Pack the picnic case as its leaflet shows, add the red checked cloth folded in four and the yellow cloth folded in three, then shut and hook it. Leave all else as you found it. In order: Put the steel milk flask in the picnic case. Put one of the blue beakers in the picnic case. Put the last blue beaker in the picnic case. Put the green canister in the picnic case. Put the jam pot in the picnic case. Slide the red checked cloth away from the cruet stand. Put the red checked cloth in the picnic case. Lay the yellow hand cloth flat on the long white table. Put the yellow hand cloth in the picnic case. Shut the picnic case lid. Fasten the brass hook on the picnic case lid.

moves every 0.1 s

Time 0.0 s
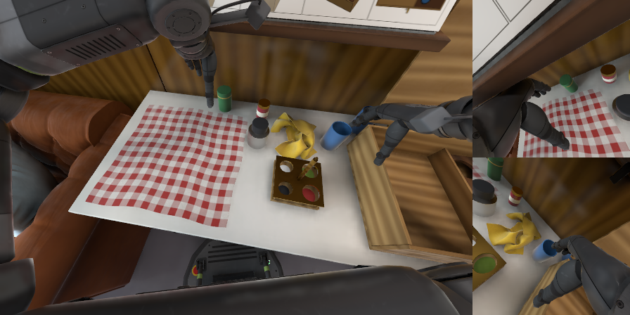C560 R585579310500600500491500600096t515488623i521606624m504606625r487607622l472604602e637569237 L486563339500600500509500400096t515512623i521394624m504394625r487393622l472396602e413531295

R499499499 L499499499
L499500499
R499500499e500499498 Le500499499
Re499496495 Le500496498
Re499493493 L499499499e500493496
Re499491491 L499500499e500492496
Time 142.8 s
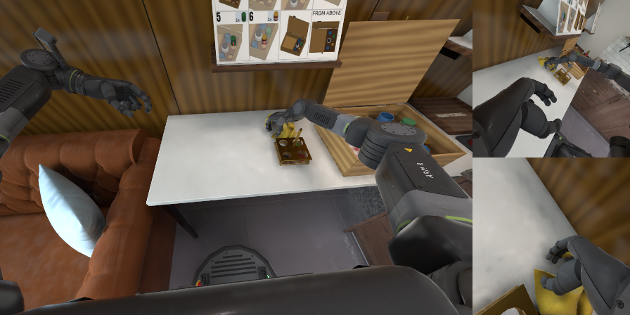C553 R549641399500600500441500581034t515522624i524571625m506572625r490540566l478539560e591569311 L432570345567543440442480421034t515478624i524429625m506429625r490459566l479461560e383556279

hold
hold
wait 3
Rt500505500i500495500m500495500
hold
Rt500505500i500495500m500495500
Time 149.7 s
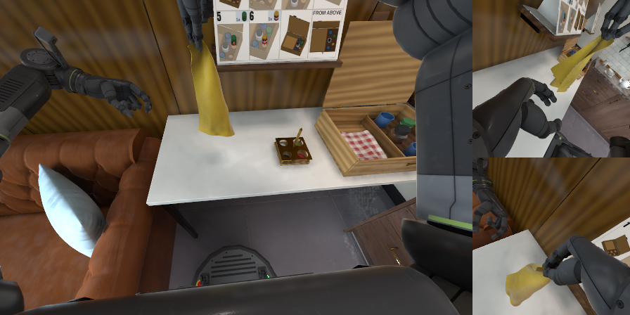C553 R480532357500600500449500586000t515538625i524547625m507550626r490543556l478542551e564506307 L432570345567542440442480421034t515478624i524429625m506429625r490459566l479461560e383556279

hold
hold
R503499499
hold
hold
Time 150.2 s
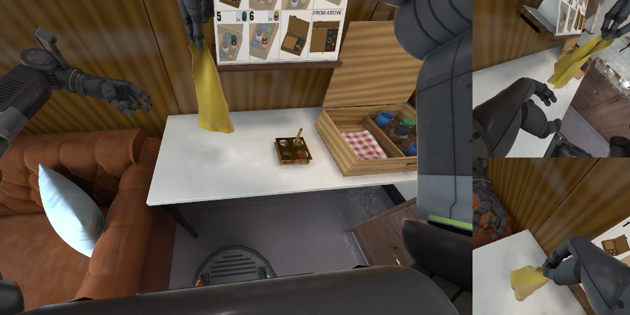C553 R480532357500600500449500586000t515538625i524547625m507550626r490543556l478542551e564506307 L432570345567543440442480421034t515478624i524429625m506429625r490459566l479461560e383556279

R501499498
hold
hold
hold
hold
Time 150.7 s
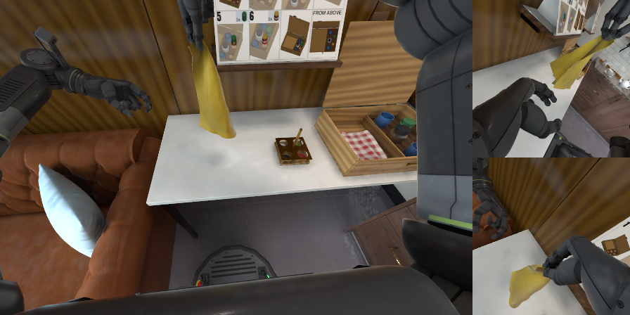C553 R480532356500600500449500586000t515538625i524547625m507550626r490543556l478542551e564506307 L432570345567542440442480421034t515478624i524429625m506429625r490459566l479461560e383556279

hold
hold
L502499499t500501500i500499500
L505501502t500506500i500493500m500494500
L509503505501499500500t500510500i500489500m500490500
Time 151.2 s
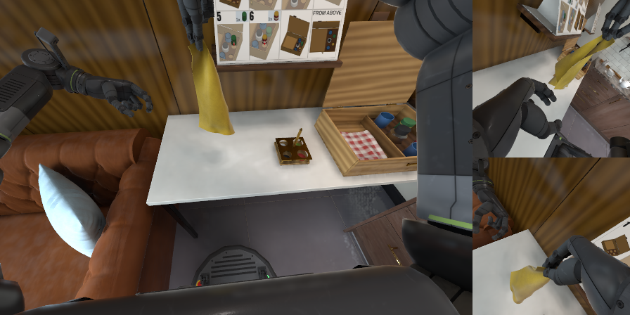C553 R480532356500600500449500586000t515538625i524547625m507550626r490543556l478542551e564506307 L433570346567543440442480421040t515481624i524425625m506425625r490459566l479461560e383556279

L517507511502497500500m500491500
L523509515502496500500
L529512519503495501500
L532513520503495501500
L533514521503495501500
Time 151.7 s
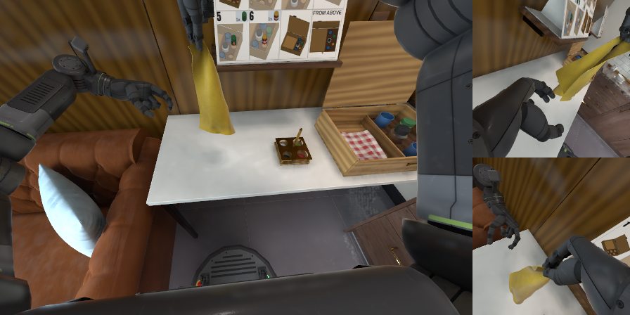C553 R480532356500600500449500586000t515538625i524547625m507550626r490543556l478542551e564506307 L445576355571545446447483417054t515488624i524418625m506418625r490459566l479461560e387559284

L533514520503495500500e514505513
L531513520503495500500
L528512517503495500500
L522509513503496501500
L515505509
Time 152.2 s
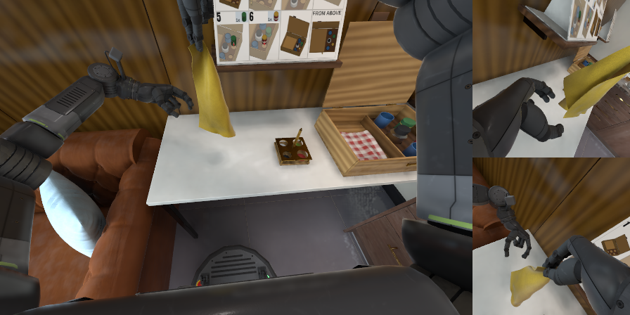C553 R480532356500600500449500586000t515538625i524547625m507550626r490543556l478542551e564506307 L458582364574548453453487413055t515488624i524418625m506418625r490459566l479461560e394562289

L508501504
L504500501500499500500
L501499499
hold
hold
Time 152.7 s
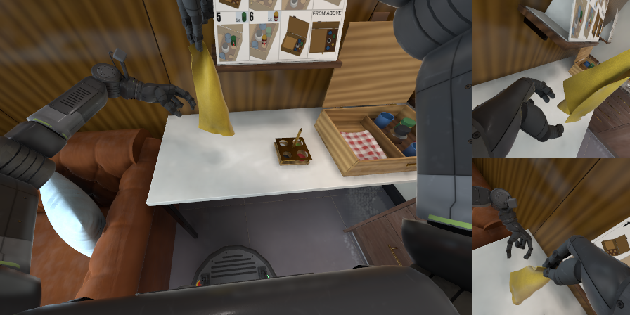C553 R480532356500600500449500586000t515538625i524547625m507550626r490543556l478542551e564506307 L459583365575548454454487412055t515488624i524418625m506418625r490459566l479461560e395563290

hold
hold
L502498498
hold
hold
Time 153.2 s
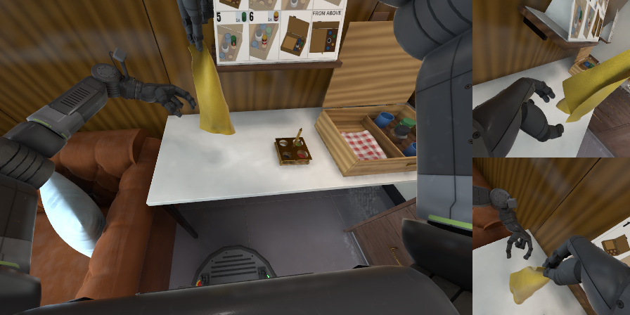C553 R480532356500600500449500586000t515538625i524547625m507550626r490543556l478542551e564506307 L459583365575548454454487412055t515488624i524418625m506418625r490459566l479461560e395563290

hold
hold
hold
hold
hold
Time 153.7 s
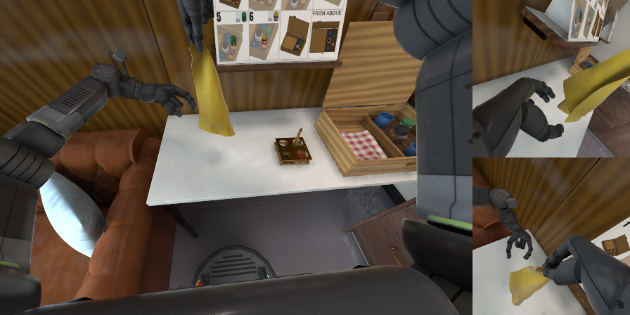C553 R480532356500600500449500586000t515538625i524547625m507550626r490543556l478542551e564506307 L459583365575548454454487412055t515488624i524418625m506418625r490459566l479461560e395563290

hold
hold
hold
hold
hold
L504501497t500495500i500505500m500505500
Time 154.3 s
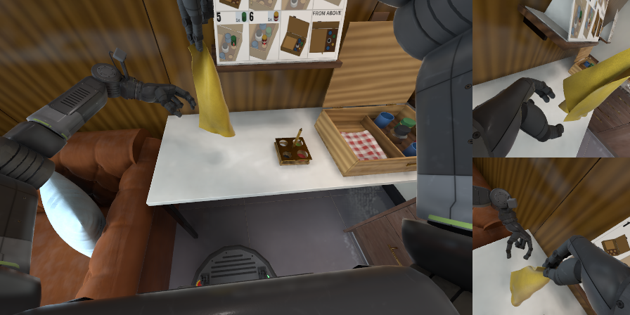C553 R480532356500600500449500586000t515538625i524547625m507550626r490543556l478542551e564506307 L459583365575548454454487412054t515488624i524418625m506418625r490459566l479461560e395563290

L508502494t500494500
L514505489i500505500m500505500
L519507485t500499500i499501500m500501500
L523511482t500496500i499503500m500503500r500500499l500500499
L523511482t500499500i500502500m500502500r500501500l501500500
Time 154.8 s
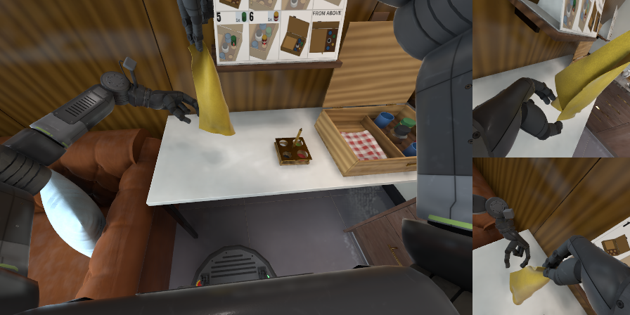C553 R480532356500600500449500586000t515538625i524547625m507550626r490543556l478542551e564506307 L467587359575548454454487412042t515481624i523424625m506425625r490459565l479461559e392565287

L522511484t500498500l500500499e496504495
L519509487t500494499i500504499m500504499r500500499l500500498
L515507491t500500501i500501500m501500500r500500501l500500501
L510505494t500501500m500499500l500500501
L506502496r500500501
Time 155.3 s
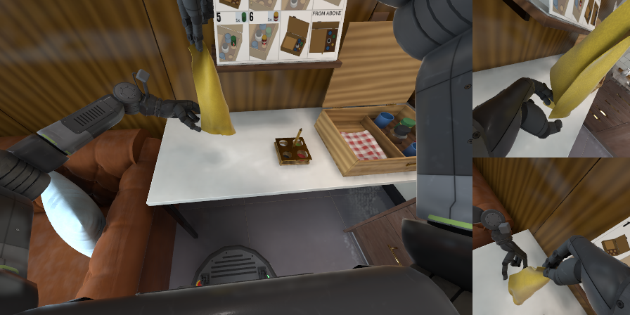C553 R480532357500600500449500586000t515538625i524547625m507550626r490543556l478542551e564506307 L474591354575548454454487412039t515480624i524426625m507426625r490460566l479461560e391567286

Li500499500
hold
Lt500498500i500503500m500503500
L501499499t500495500i500505500m500505500
hold
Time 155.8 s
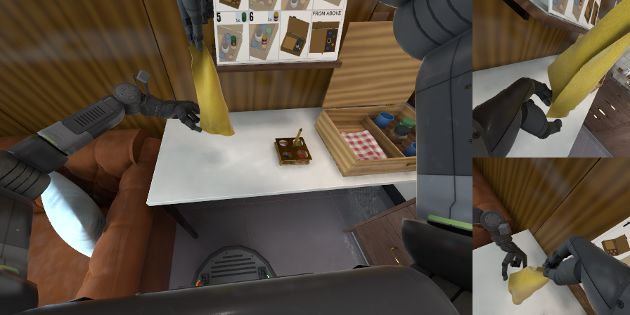C553 R480532356500600500449500586000t515538625i524547625m507550626r490543556l478542551e564506307 L474591354575548454454487412033t515477624i524429625m506429625r490460566l479461560e391567285

Li500505500m500505500
Lt500497500i500505500m500505500
Lt500497500i500505500m500505500
Lt500497500i500505500m500505500
Lt500497500i500505500m500505500
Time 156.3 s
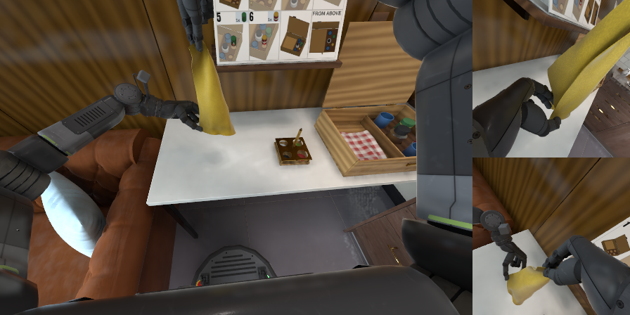C553 R480532356500600500449500586000t515538625i524547625m507550626r490543556l478542551e564506307 L474591354575548454454487412022t515473624i524437625m506436625r490460566l479461560e391567285

Lt500497500i500505500m500505500
Lt500496500i500505500m500505500
Lt500496500i500505500m500505500
Lt500496500i500505500m500505500
Lt500496500i500505500m500505500
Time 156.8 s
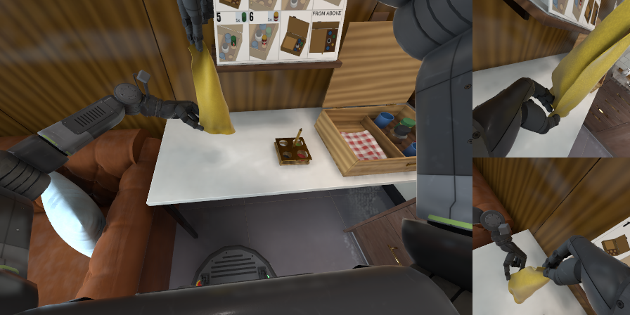C553 R480532357500600500449500586000t515538625i524547625m507550626r490543556l478542551e564506307 L474591354575548454454487412009t515468624i524444626m506444625r490460566l479461560e391567285

Lt500496500i500506500m500505500
Lt500496500i500506500m500505500
Lt500496500i500506499m500505500
Lt500496501i500505499m500505500
Lt500495500m500504500
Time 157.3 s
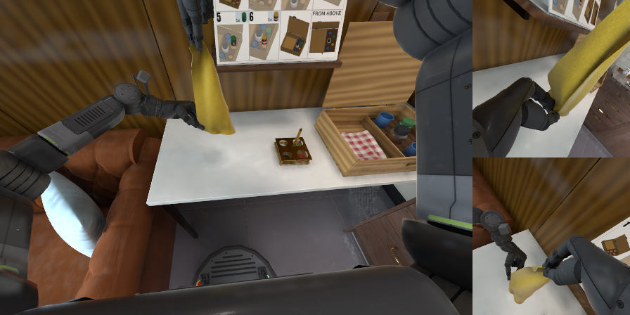C553 R480532357500600500449500586000t515538625i524547625m507550626r490543556l478542551e564506307 L474591354575548454454487412000t515464625i525451625m506451626r490460566l479461560e391567285

Lt500493499
Lt500491499
Lt500494498i498502499m500503498
Lt501489497i497504499m499506497r500500498l500500498
Lt501487496i497506498m499507496r500500497l501500497
